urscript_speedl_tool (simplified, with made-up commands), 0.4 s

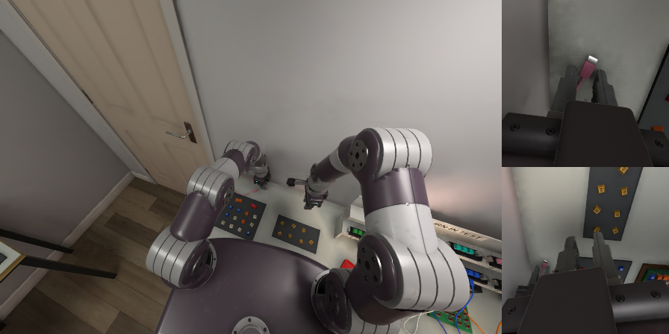R 231 697 319, 3 100 0, -10 0 -100, 21. L 69 882 515, 16 99 -1, -44 6 -89, 23. Base. Camera 907, 0 81 59, 100 0 0

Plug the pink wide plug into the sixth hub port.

right: speedl(in_tool([0.000, 0.001, 0.000, 0.00, 0.00, 0.00]), a=5)
right: rq_move(198)
left: speedl(in_tool([-0.003, 0.002, 0.029, 0.00, 0.00, 0.00]), a=5)
left: rq_move(192)
set_base([0.000, 0.000, 0.000])
